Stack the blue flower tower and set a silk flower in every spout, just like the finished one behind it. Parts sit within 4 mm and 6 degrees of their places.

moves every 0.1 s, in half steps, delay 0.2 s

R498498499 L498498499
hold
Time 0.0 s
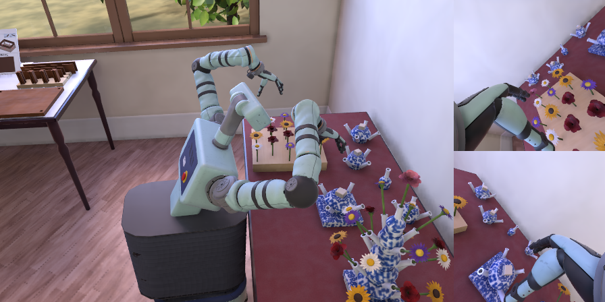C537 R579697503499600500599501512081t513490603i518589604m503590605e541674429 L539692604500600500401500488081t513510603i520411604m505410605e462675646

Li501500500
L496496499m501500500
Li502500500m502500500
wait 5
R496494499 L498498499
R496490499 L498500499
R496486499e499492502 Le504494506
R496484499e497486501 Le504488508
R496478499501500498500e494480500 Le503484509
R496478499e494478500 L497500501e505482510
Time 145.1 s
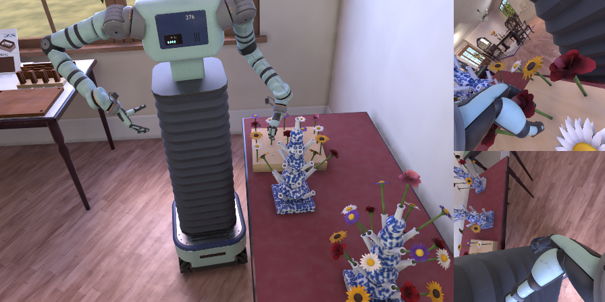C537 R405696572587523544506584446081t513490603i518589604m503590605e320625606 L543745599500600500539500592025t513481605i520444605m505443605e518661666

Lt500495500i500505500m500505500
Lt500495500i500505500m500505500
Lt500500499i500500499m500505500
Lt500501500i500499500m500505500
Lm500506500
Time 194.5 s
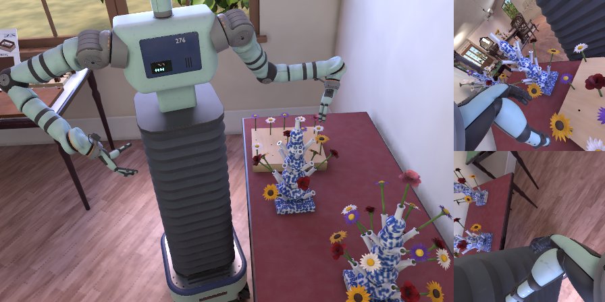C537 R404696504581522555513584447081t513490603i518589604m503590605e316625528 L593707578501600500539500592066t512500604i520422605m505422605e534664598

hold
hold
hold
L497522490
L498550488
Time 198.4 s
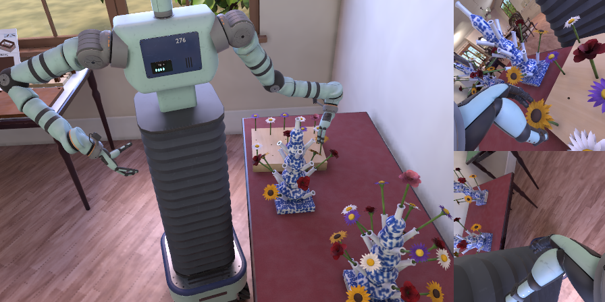C537 R405696504581523555512584447081t513490603i518589604m503590605e316625528 L594735576500600500539500592054t513495604i520428605m505429605e540667585

Li499507500m500506499
L502494499t500485499i500508500m500508499
L502486499
L499478498
L498472499501500502500
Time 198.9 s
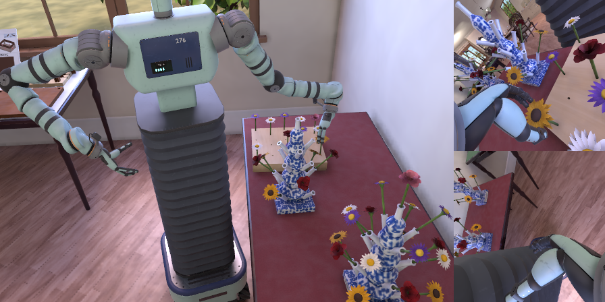C537 R405696504581523555512584447081t513490603i518589604m503590605e316625528 L594735576500600500539500592051t512492604i520428606m506429605e539667585

L499468498
L499466498
L499460498
L499448498e489500514
L507430489502496501500
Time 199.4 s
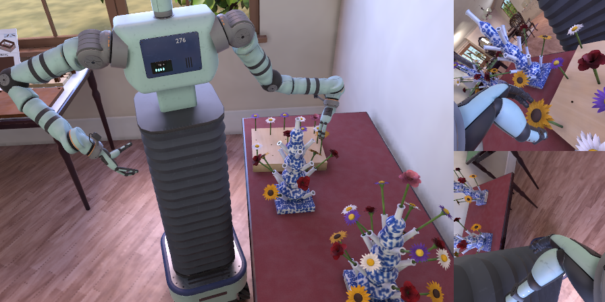C537 R405696504581523555512584447081t513490603i518589604m503590605e316625528 L594728576500600500539500592051t512492605i520429606m506429605e537668587

L517414474507488502500
L523406460511482503500
L527406450512480505500e528476517
L528408441512480507500e540470509
L529410435512480505500
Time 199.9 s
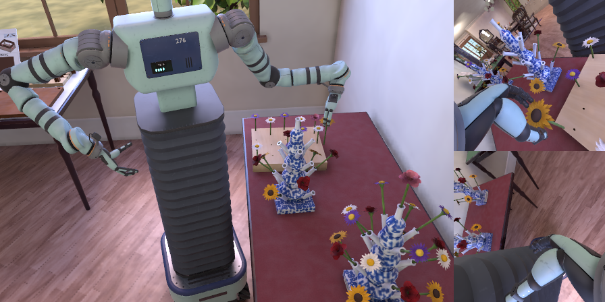C537 R405696504581523555512584447081t513490603i518589604m503590605e316625528 L598705571498600507530493595051t512492605i520429606m506429605e539664594

L523414431512480505500t502485499
L518416428512480505500
L515418425512480505500e554458492
L511422419512478505500e557456481
L506428415514478504500e556452477
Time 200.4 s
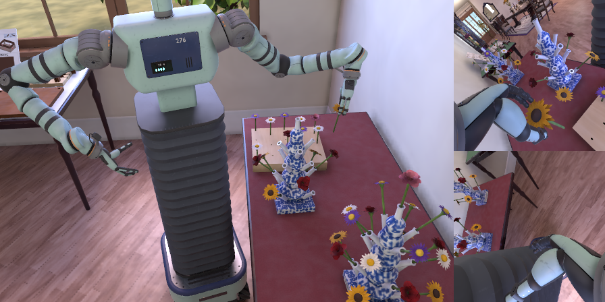C537 R405696504580523555512584447081t513490603i518589604m503590605e316625528 L604682553491598519513482598051t513492605i520429606m506429605e553653595

L498432409513480502500e554450469
L490442405511480503500e549452462
L484454398512480505500e546456453
L477472396512480505500e540466444
L469492397511480503500e530480439
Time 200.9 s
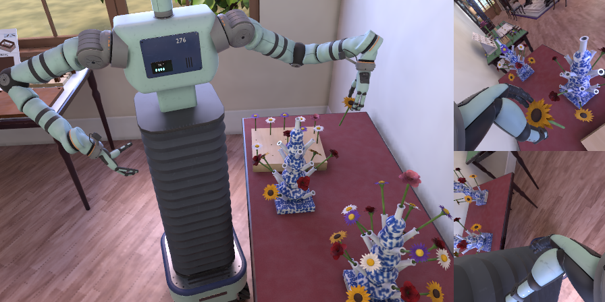C537 R405695504580523555512584447081t513490603i518589604m503590605e316625528 L605665529482594529495469595051t513492605i520429606m506429605e568639586

L464512400511480503500e520494434
L461532405511480503500e509508431
L464552413511480503500e498522432
L467568424511480503500e488532433
L472582435509480503500e481542437
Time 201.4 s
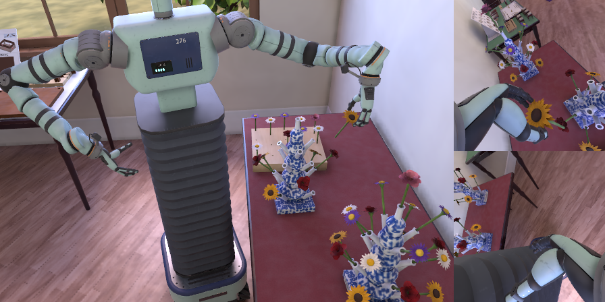C537 R405695504580523555512584447081t513490603i518589604m503590605e316625528 L596668503472588538479456587051t513492605i520429606m506429605e573638567

L477590444511480503500e473542439
L484596453511480503500e470542440
L490600461511480503500e468536443
L496604472511480503500e469532445
L501606481511480503500
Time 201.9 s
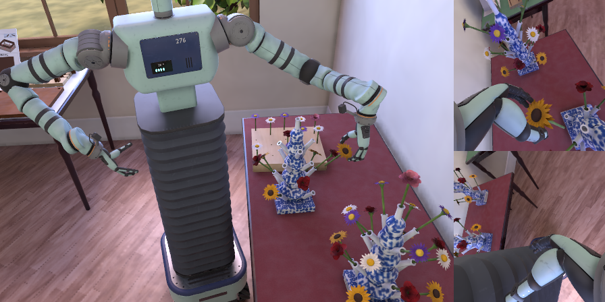C537 R405696504580523555512584447081t513490603i518589604m503590605e316625528 L590692487460582542465445576051t513492605i520429606m506429605e567648550

L498594494511484501500
L490568507506490498500
L489540512501496498500
L493518511
L495504506
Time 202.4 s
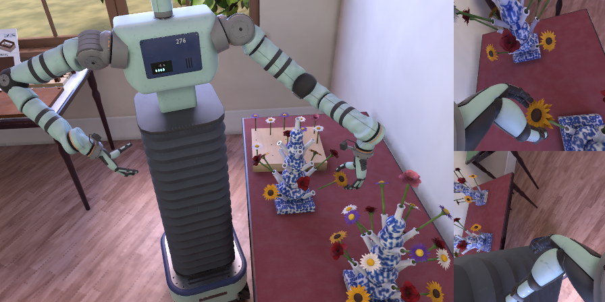C537 R405696504581523555512584447081t513490603i518589604m503590605e316625528 L589714484452576543457437565051t513492605i520429606m506429605e562652541

hold
hold
hold
hold
hold
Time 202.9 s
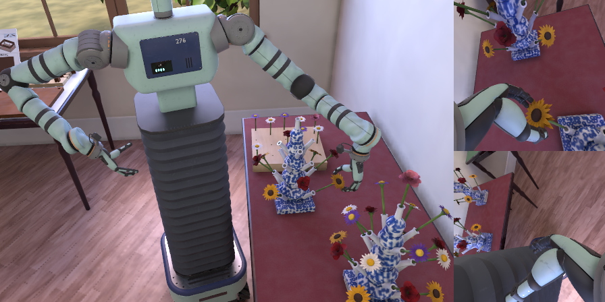C537 R405696504581523555512584447081t513490603i518589604m503590605e316625528 L588717485452577543456437565051t513492605i520429606m506429605e561653542

L499498504
hold
hold
hold
L497500503502500499500
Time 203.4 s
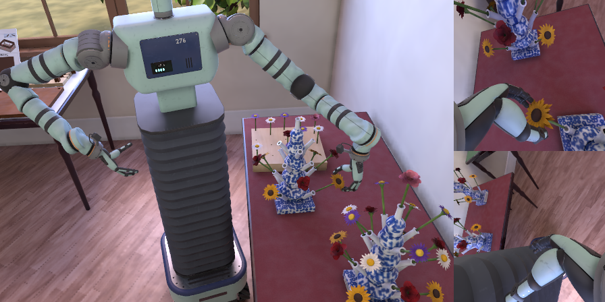C537 R405696504581523555512584447081t513490603i518589604m503590605e316625528 L588717486452577543456437565051t513492605i520429606m506429605e561654542

L495504504501502498500
L492510507t500485499i499508500
L489514512
L486522517
L482528518
L482526516
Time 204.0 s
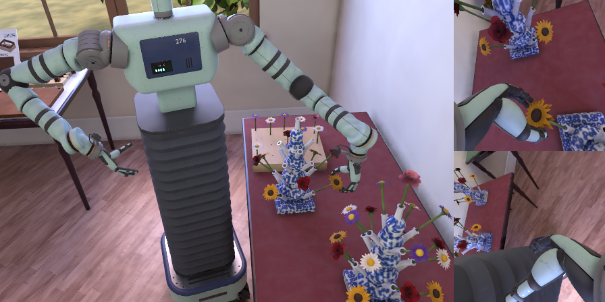C537 R405696504581523555512584447081t513490603i518589604m503590605e316625528 L586721487454577544456437564051t513492605i520429606m506429605e559656545

L484522515
L489516512
L492510509
L495504506
hold
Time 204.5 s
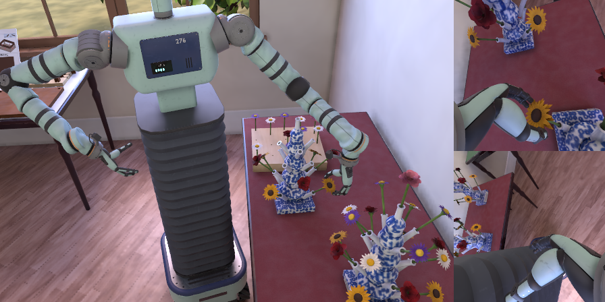C537 R405696504581523555512584447081t513490603i518589604m503590605e316625528 L582727491454577544456437564051t513492605i520429606m506429605e557659548

L498498501
hold
hold
L500498500501498498500t501489499i499506499m500505499
L500498500503496497500t500496500i500502500m500502500
Lt500501500i500499500m500499500
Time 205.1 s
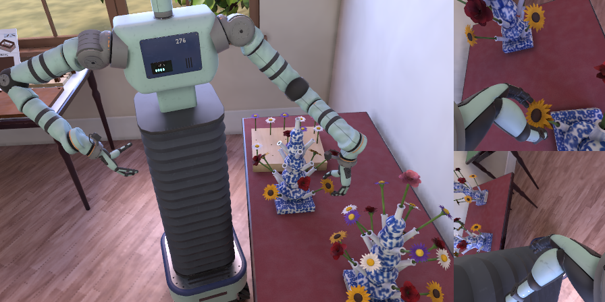C537 R405696504581523555512584447081t513490603i518589604m503590605e316625528 L582728491454577544456437564051t513492605i520429606m506429605e557659549

Lt500501500i500498500
Lt500502500i500498500m500498500
Lt500502500i500497500m500497500
Lt500506500i500494500m500493500
Lt500511500i500489500m500489500
Li500492500
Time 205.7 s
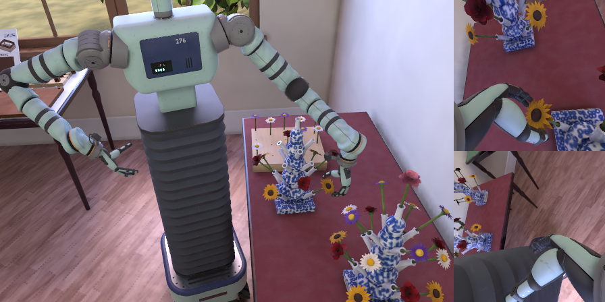C537 R405696504581523555512584447081t513490603i518589604m503590605e316625528 L582728491454577544454437563057t512495605i520425606m506426606e557659548

hold
Li500499500
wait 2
L500496500
L507486494
L513474488
L521456485498504499500
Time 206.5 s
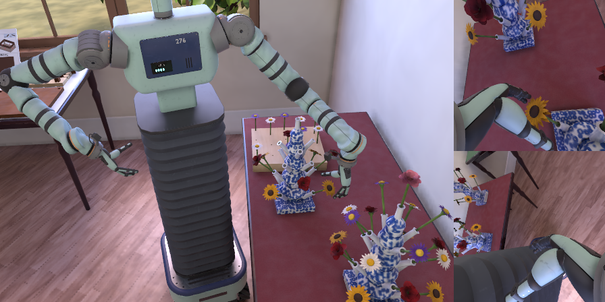C537 R405696504581523555512584447081t513490603i518589604m503590605e316625528 L582728491454577544454437563078t512506605i520415606m506416606e557659548

L527438492495508497500
L524422516489516497500
L520414546484522496500
L517418570484524496500
L513428586484526496500e512478605
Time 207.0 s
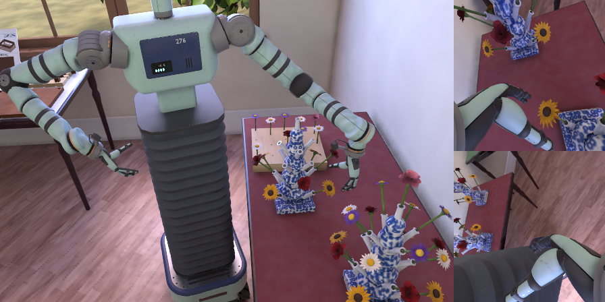C537 R405696504580523555512584447081t513490603i518589604m503590605e316625528 L588712492460581543459442571078t512506605i520415606m506416606e563654557

L510442595483526499500e501480608
L509454602485526498500e490482607
L509468606485526498500e479486604
L507480608485524498500e465490600
L508490610485524498500e454496591
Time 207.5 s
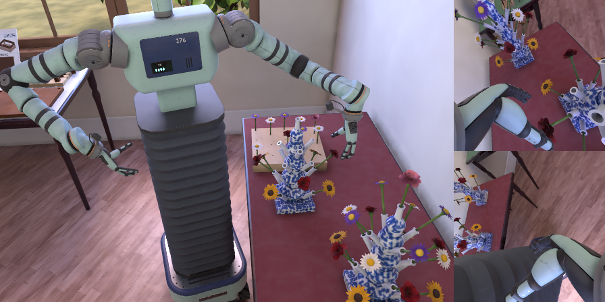C537 R405696504581523555512584447081t513490603i518589604m503590605e316625528 L591696516474589537476457587078t512506605i520415606m506416606e561649586

L508500610484526496500e447500581
L506510611484526496500e443504569
L506518611486524496500e442506559
L505524609486524496500e445508546
L505526607484526496500e450508536
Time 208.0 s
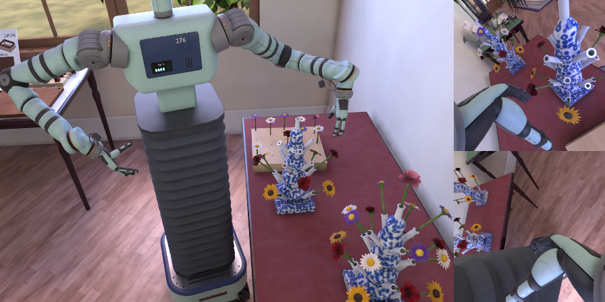C537 R405696504581523555512584447081t513490603i518589604m503590605e316625528 L593696546486595526496473596078t512506605i520415606m506416606e546649606

L506530605484526496500e458506527
L506534603486524496500e468506518
L506536603486524496500e478504511
L505538601484524496500e491502505
L506542598484526496500e505502494
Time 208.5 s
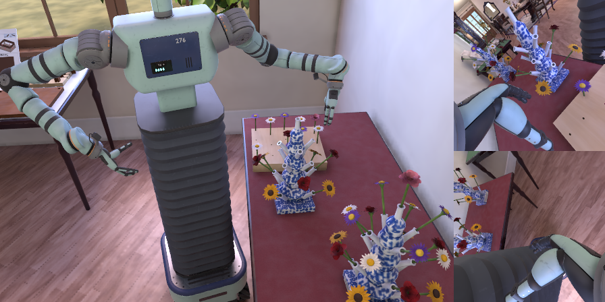C537 R405696504581523555512584447081t513490603i518589604m503590605e316625528 L594704572494599515516487598078t512506605i520415606m506416606e536651612

L507544592486524496500
L504546561491518497500
L502544529495512497500
L501526510
L500508500
